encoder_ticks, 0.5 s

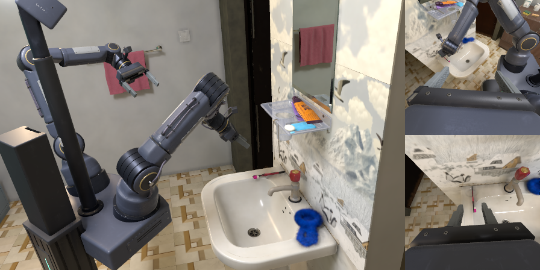R joints 12 48 27 96 80 -65 114, 602 -258 287, 48 -49 -73, -71 -71 0, 43. L joints -23 3 -13 98 33 76 85, 379 65 575, -2 -79 -62, -99 9 -8, 110. Torso joints 541. Camera -467 -924 931, 69 58 -42, 60 -79 -11
2183,2596,2360,3139,2955,1309,3348,43,1790,2087,1900,3161,2429,2918,3019,110,541

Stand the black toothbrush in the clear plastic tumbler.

2229,2764,2297,3046,2810,1380,3425,43,1790,2087,1900,3162,2429,2917,3018,110,542
